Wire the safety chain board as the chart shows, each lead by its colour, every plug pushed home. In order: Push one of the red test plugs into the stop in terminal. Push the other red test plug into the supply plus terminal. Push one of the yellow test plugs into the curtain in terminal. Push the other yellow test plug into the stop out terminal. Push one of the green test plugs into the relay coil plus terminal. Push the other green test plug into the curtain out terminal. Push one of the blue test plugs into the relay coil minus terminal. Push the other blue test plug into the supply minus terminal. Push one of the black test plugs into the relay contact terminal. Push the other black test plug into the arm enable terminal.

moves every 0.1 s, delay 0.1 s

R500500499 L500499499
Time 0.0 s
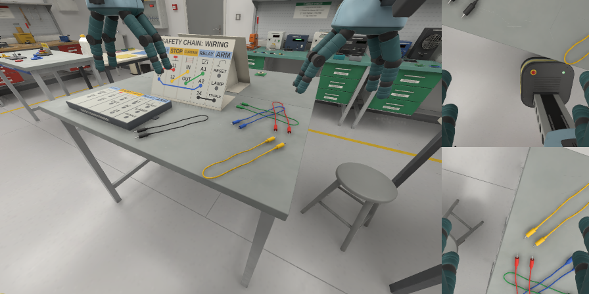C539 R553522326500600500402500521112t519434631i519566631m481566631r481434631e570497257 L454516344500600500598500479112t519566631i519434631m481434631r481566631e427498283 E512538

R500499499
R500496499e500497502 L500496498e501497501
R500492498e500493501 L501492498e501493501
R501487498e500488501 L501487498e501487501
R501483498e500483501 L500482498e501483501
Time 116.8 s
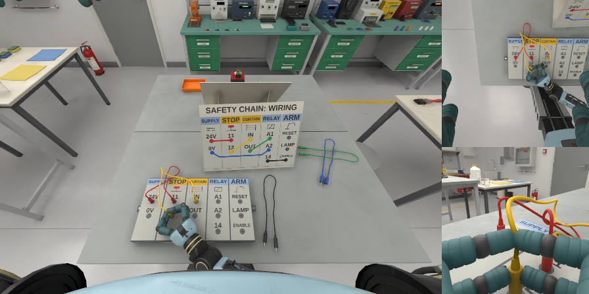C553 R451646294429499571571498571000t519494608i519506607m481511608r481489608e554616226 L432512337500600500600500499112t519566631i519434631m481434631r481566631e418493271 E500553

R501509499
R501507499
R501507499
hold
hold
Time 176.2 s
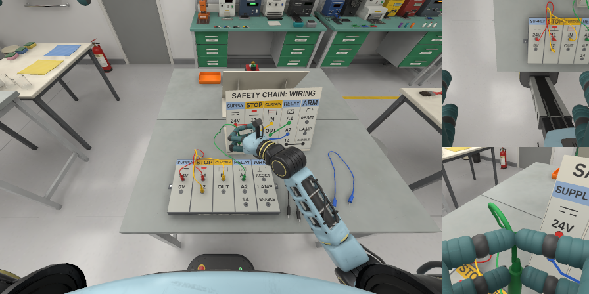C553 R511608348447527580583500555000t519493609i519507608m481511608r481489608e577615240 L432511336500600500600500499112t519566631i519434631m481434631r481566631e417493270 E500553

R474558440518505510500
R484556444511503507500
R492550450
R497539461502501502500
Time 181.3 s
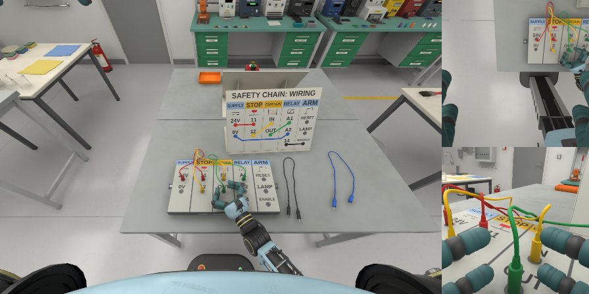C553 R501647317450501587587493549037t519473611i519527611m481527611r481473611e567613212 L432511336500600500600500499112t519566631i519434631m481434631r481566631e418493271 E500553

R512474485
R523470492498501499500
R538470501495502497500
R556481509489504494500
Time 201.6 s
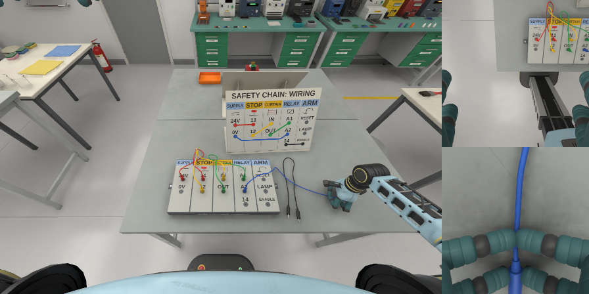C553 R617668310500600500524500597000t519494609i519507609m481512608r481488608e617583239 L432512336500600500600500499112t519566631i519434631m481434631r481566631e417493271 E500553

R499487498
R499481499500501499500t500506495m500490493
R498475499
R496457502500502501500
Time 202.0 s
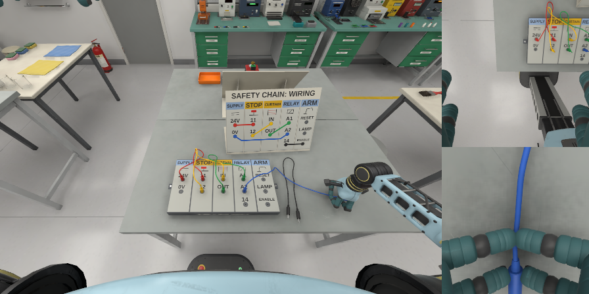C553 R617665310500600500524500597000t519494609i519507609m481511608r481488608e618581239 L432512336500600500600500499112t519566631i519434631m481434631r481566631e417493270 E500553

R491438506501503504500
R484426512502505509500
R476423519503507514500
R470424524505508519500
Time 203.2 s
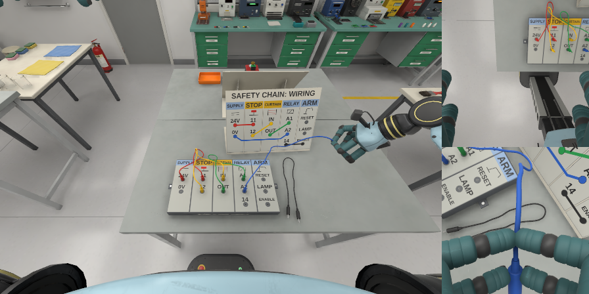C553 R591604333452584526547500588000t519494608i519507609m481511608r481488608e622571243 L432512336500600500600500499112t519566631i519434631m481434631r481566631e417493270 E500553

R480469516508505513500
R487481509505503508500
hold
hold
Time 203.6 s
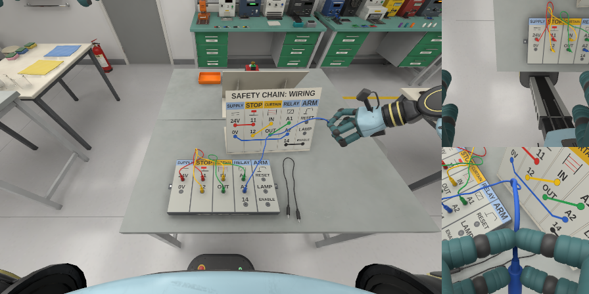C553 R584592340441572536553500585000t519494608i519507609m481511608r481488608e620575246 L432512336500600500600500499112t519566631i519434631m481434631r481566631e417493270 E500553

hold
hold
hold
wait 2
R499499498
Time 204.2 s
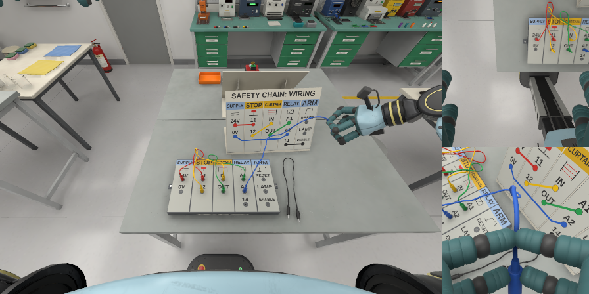C553 R583592340440571537554500584000t519494608i519507609m481511608r481488608e620575246 L432512336500600500600500499112t519566631i519434631m481434631r481566631e417493270 E500553

hold
hold
B500501500
B499507500
B498519500
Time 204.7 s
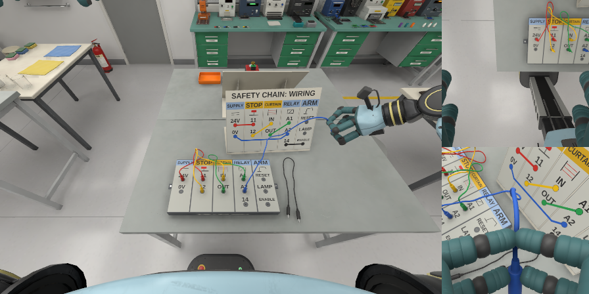C553 R583592340440571537554500584000t519494608i519507609m481511608r481488608e620575246 L432512336500600500600500499112t519566631i519434631m481434631r481566631e417493270 E500553

B497532500
B496544500
B496552500
B495557500
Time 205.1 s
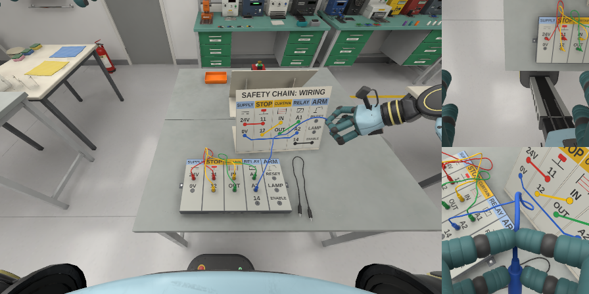C553 R581592340440571537553500585000t519494608i519507609m481511608r481488608e621575246 L430511336500600500600500499112t519566631i519434631m481434631r481566631e417493270 E500553

B495558500
B495556499
B496549499
B496540500
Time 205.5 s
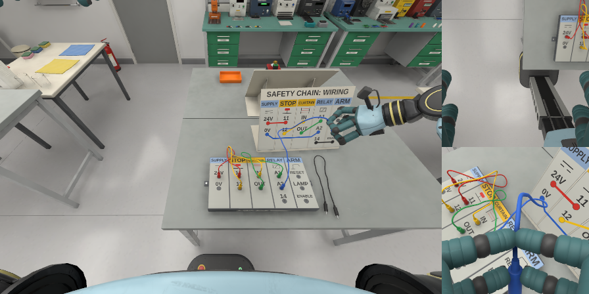C553 R583591340441571537554500584000t519494608i519507609m481511608r481488608e624575246 L432512336501600500600499499112t519566631i519434631m481434631r481566631e421493271 E500553

B497529500
B499516500
hold
hold
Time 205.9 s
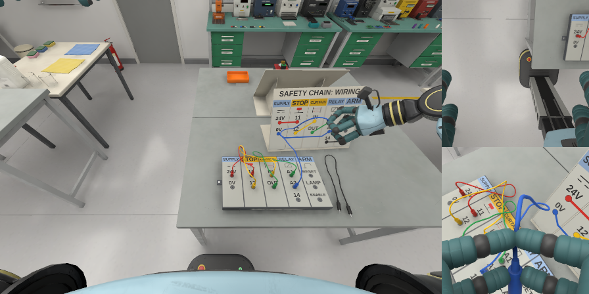C553 R584591340441571538554500584000t519494608i519507609m481511608r481488608e623575246 L432512336501600500600499499112t519566631i519434631m481434631r481566631e419493271 E500553

hold
hold
hold
hold
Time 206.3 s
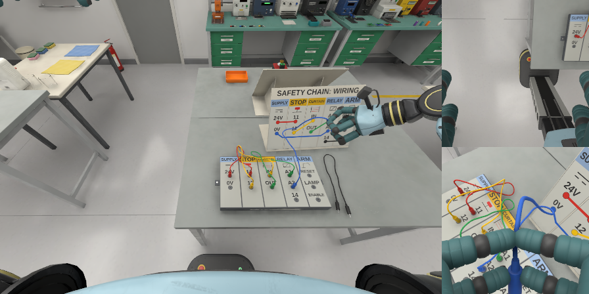C553 R583592340440571537554501584000t519494608i519507609m481511608r481488608e619575246 L432511336500600500600500499112t519566631i519434631m481434631r481566631e416493270 E500553

hold
hold
hold
hold
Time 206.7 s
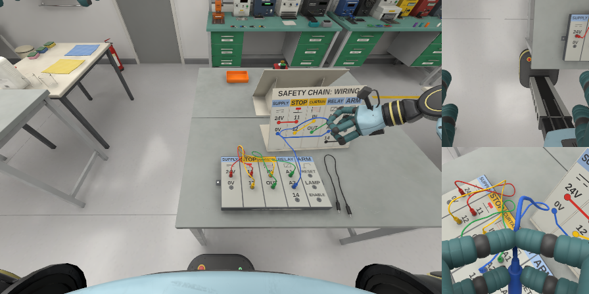C553 R583591340440571537554500584000t519494608i519507609m481511608r481488608e620575246 L432512336500600500600500499112t519566631i519434631m481434631r481566631e417493270 E500553

hold
hold
hold
hold
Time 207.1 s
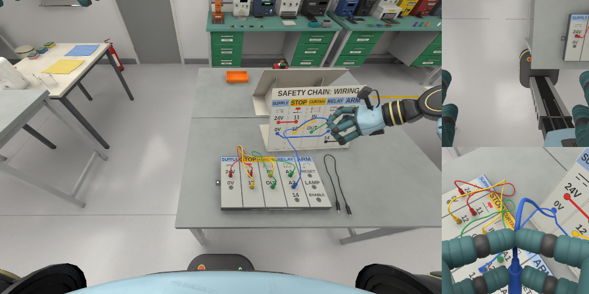C553 R583591340440571537554500584000t519494608i519506609m481511608r481488608e620575246 L432512336500600500600500499112t519566631i519434631m481434631r481566631e417493270 E500553

hold
hold
hold
hold
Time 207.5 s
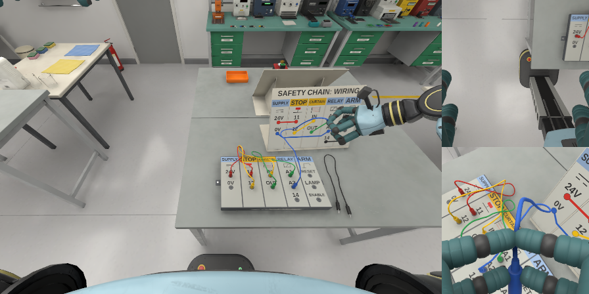C553 R583592340440571537554500584000t519494608i519506609m481511608r481488608e620575246 L432512336500600500600500499112t519566631i519434631m481434631r481566631e417493270 E500553

hold
hold
hold
hold
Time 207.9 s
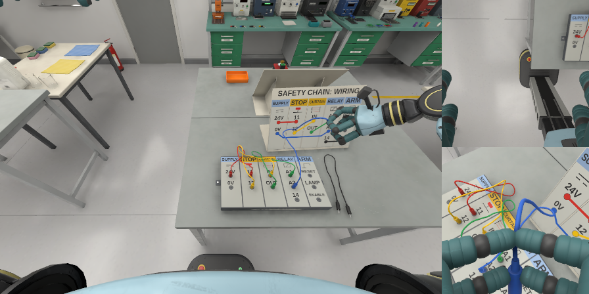C553 R583591340440571537554500584000t519494608i519506609m481511608r481488608e620575246 L432512336500600500600500499112t519566631i519434631m481434631r481566631e417493270 E500553

hold
hold
R487496499502500503500
R472492500505500507500
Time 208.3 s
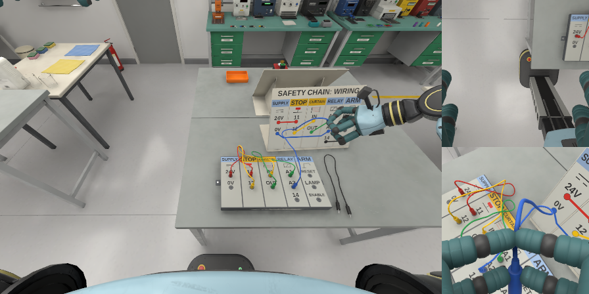C553 R583591340440571538554500584000t519494608i519506609m481511608r481488608e620575246 L432512336500600500600500499112t519566631i519434631m481434631r481566631e417493270 E500553

R452489503509501513500
R436488505512503519500
R426493510516506524500
R422500514519508527500
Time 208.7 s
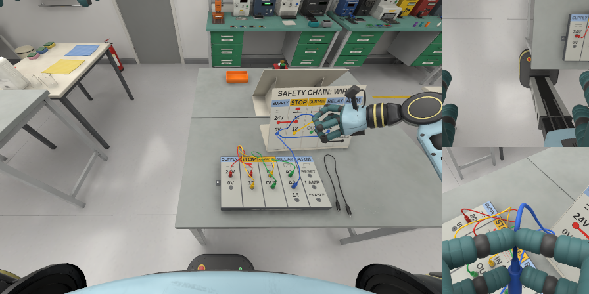C553 R567588342432558545555500583000t519494608i519506609m481511608r481488608e617581246 L432512336500600500600500499112t519566631i519434631m481434631r481566631e417493270 E500553

R423509517522512529500
R425518517523515529500m500491494
R426527511524519527500
R428533500523522524500
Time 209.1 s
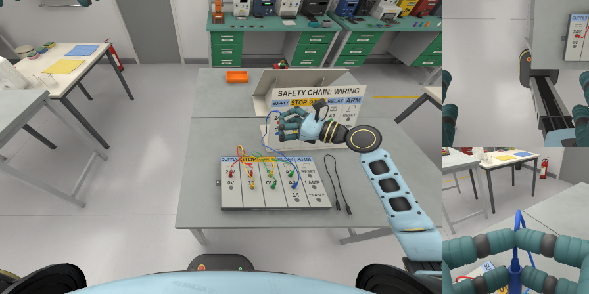C553 R542592349426523563565500576000t519494608i519506609m481511608r481488608e604598243 L432512336500600500600500499112t519566631i519434631m481434631r481566631e417493270 E500553

R433538482519524518500
R441540464514525512500e434525440
R451541449508525506500e442510432
R460542441502524502500
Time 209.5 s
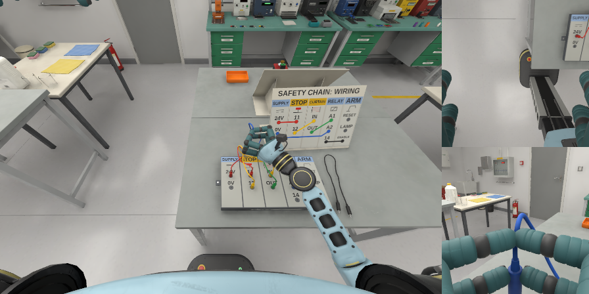C553 R522603344443495582582500557000t519494608i519506609m481511608r481488608e582613229 L432512336500600500600500499112t519566631i519434631m481434631r481566631e417493270 E500553

R469549443498525499500
R475555451496526498500
R482559465495527498500
R488557479496525499500
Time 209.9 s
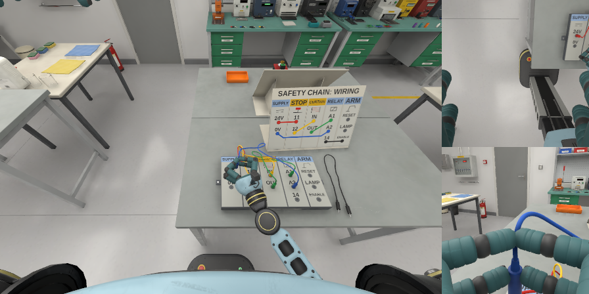C553 R512620328469496595595500531000t519494608i519506609m481511608r481488608e569612211 L432512336500600500600500499112t519566631i519434631m481434631r481566631e417493271 E500553

R492546490497520499500
R495534496498515499500
R497520498
R499510498499505500500
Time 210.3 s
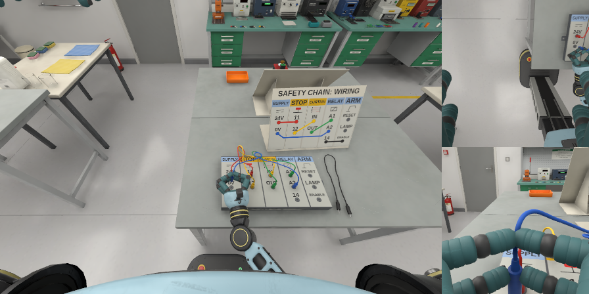C553 R510635324491500600600500509000t519494608i519506609m481511608r481488608e560613211 L432512336500600500600500499112t519566631i519434631m481434631r481566631e418493271 E500553

hold
R501501499
hold
hold
hold
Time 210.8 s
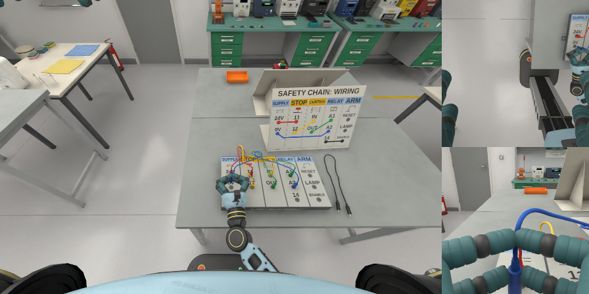C553 R509636324493500600600500507000t519494608i519506609m481511608r481488608e558613211 L432512336500600500600500499112t519566631i519434631m481434631r481566631e417493271 E500553

hold
R502500500
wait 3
R502505498500500499500t500507495i500489491m500489492r500511492
R502510496501500498500t500509493i500486488m500486489r500515489
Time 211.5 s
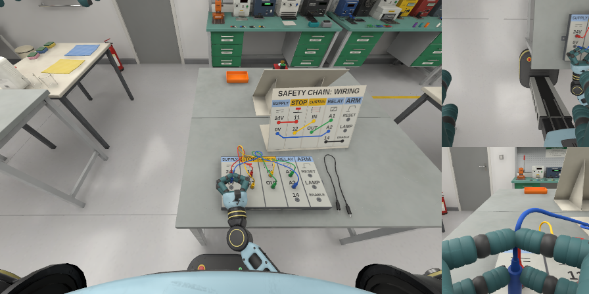C553 R510637324493500600600500507000t519494608i519506609m481511608r481488608e558613212 L432512336500600500600500499112t519566631i519434631m481434631r481566631e417493271 E500553

R502514495i500485487r500515488
R502514495501500498500
R502513497
R502510498
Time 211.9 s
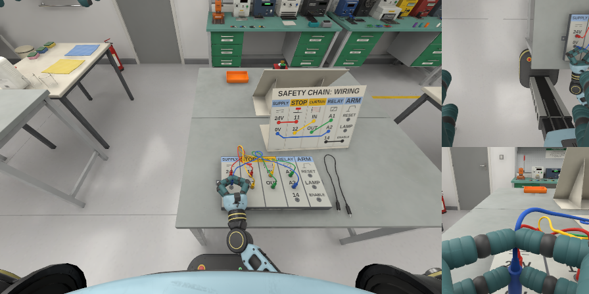C553 R510640323493500600600498507000t519494608i519506608m481510608r481489608e559613213 L432512336500600500600500499112t519566631i519434631m481434631r481566631e417493271 E500553

R501508499
R501507498
R501506499
R500505499
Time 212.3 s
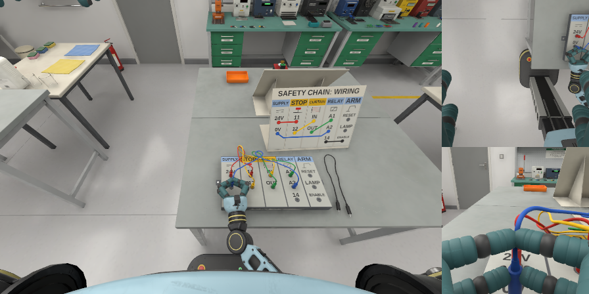C553 R510644323493499600600497507000t519494608i519506609m481510608r481489608e560614214 L432512336500600500600500499112t519566631i519434631m481434631r481566631e417493271 E500553

R500506499
R501506499
R501508499
R501509499
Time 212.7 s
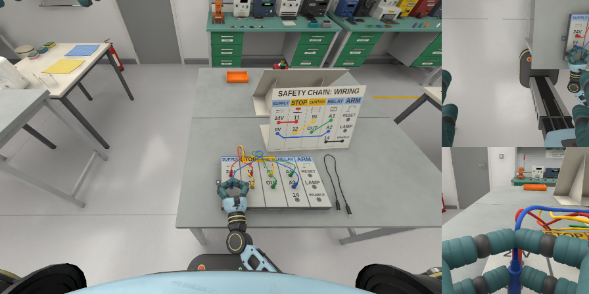C553 R510645323494499600600497506000t519494608i519506609m481510608r481489608e560614216 L432512336500600500600500499112t519566631i519434631m481434631r481566631e418493271 E500553

R501509500
R501509499
R501510499
R501509499
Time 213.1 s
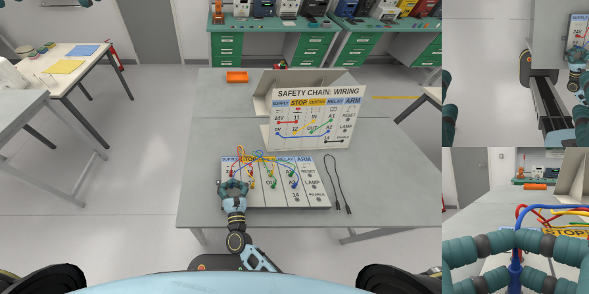C553 R510647324494500600600497506000t519494608i519506608m481510608r481489608e560615217 L432512337500600500600500499112t519566631i519434631m481434631r481566631e418493272 E500553

hold
R502507499
hold
hold
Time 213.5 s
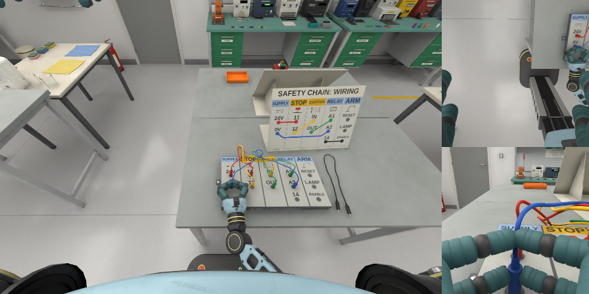C553 R510648324494499600600498506000t519494608i519506608m481510608r481489608e560615218 L432512337500600500600500499112t519566631i519434631m481434631r481566631e418493272 E500553

R502505500
R502502500t500503497i500493493m500492494r500508493
R502501500t500490501i500508500m500505500r500496500
R502499499t500484502i500519502m500515502r500486502
R501499498t500480503i500521502m500517503r500485502
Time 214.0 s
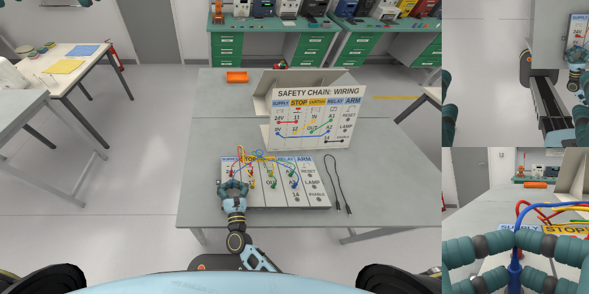C553 R510648323493500600600497507002t519490608i519508608m481512608r481487608e560615217 L432512337501600500600499499112t519566631i519434631m481434631r481566631e418493271 E500553

R501496496r500485502
R501495491i500508501m500507501r500493501
R501492486i500502500m500502500r500498500
R502483482
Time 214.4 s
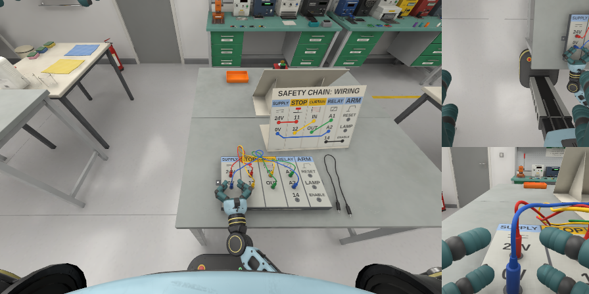C553 R510647321493500600600497507036t519474610i519526611m481526611r481474610e560614215 L432512336500600500600500499112t519566631i519434631m481434631r481566631e417493271 E500553

R503473481500499500500
R506458482497497499500
R514448483494493499500
R536455486490484498500
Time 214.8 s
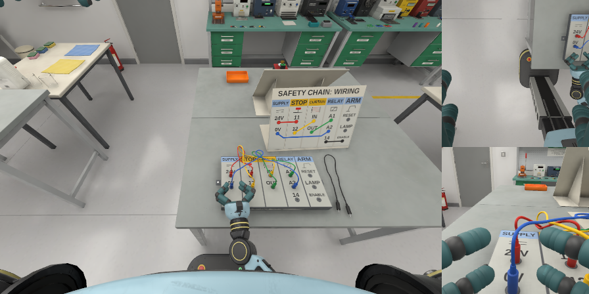C553 R511638316491503600600497509036t519474610i519526611m481526610r481474610e562611207 L432512336500600500600500499112t519566631i519434631m481434631r481566631e417493271 E500553

R557468488486475498500
R574481489484472496500e500466456
R582490487483474494500e501476472
R584500487480480491500
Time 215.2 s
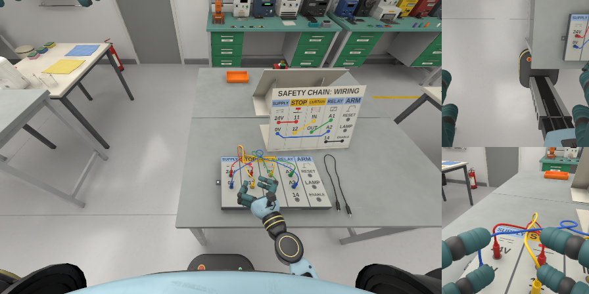C553 R529628313467518593594498533036t519474610i519526611m481526610r481474610e564600191 L432512337500600500600500499112t519566631i519434631m481434631r481566631e417493271 E500553

R584507488477487489500
R585511491474494488500
R585512493473501487500
R585512495471507486500
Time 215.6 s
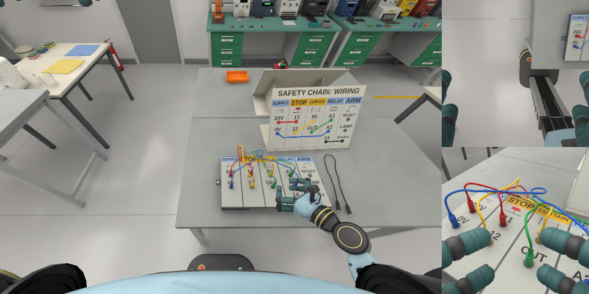C553 R555631309457545578587499549036t519474610i519526611m481526610r481474610e573597189 L432512337500600500600500499112t519566631i519434631m481434631r481566631e417493271 E500553

R584513496469512485500
R583513497467517485500
R581514498466520486500
R579514499465523488500
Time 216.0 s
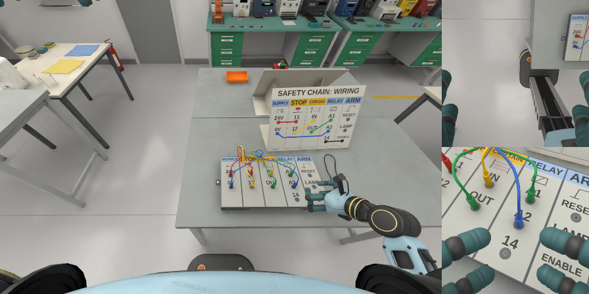C553 R582636306474575561592501539036t519474610i519526611m481526610r481474610e585597196 L432512337500600500600500499112t519566631i519434631m481434631r481566631e417493271 E500553

R576514500465524490500
R573514501465525492500
R569514501465525493500
R562513501468524495500
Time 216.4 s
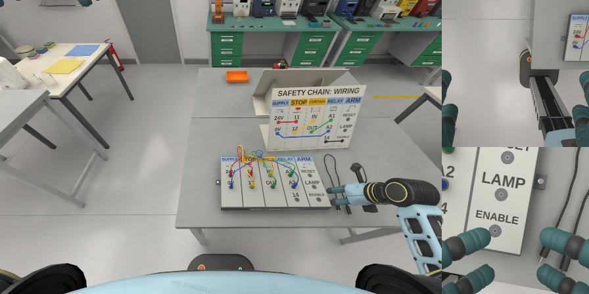C553 R607642305493595531599503514036t519474610i519526611m481526610r481474610e598598210 L432512336500600500600500499112t519566631i519434631m481434631r481566631e417493271 E500553

R554512500472521497500
R543510500480517498500
R533509499487513499500
R520506499
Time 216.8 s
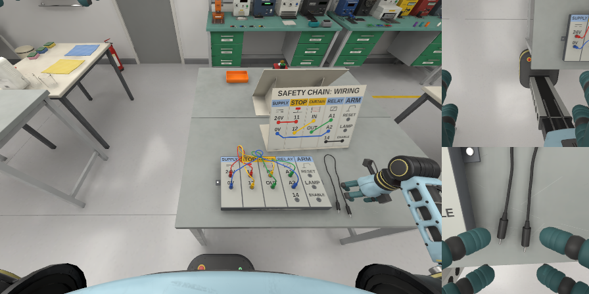C553 R623646305499600503600502491036t519474610i519526611m481526610r481474610e608594227 L432512336500600500600500499112t519566631i519434631m481434631r481566631e417493270 E500553

hold
hold
hold
hold
hold
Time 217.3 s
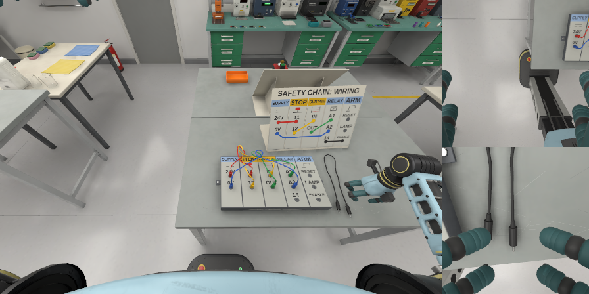C553 R627647305499600499599501487036t519474610i519526611m481526610r481474610e609594230 L432511336500600500600500499112t519566631i519434631m481434631r481566631e417493271 E500553

hold
hold
R498499499
hold
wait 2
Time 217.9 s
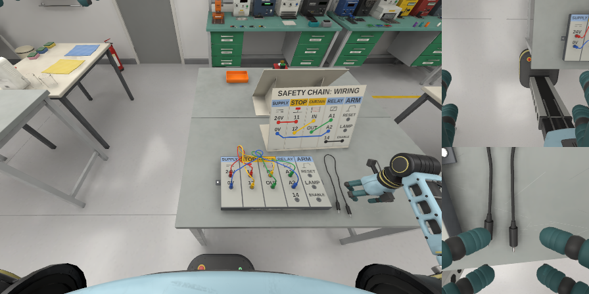C553 R627647305500600499599500487036t519474610i519526611m481526610r481474610e609594230 L432512336500600500600500499112t519566631i519434631m481434631r481566631e417493271 E500553

hold
R499507499t500504499i500496499m500496499r500504499
R498515499
R497524498500498500500
R496531498501497500500t500505499i500497499m500495499r500505499
